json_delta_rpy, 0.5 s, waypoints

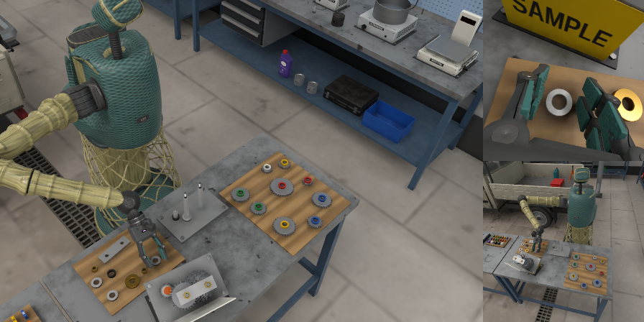R 788 -309 41, 71 -2 -71, -4 -100 -1, 50. Base. Camera 1598 -658 1455, -51 47 -72, 64 77 5

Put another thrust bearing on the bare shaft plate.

{"arm": {"position": {"x": -0.2, "y": 0.2, "z": 0.0}, "grip": 0.22}, "base": {"forward": 0.1, "left": 0.0, "turn_left": 0.0}}
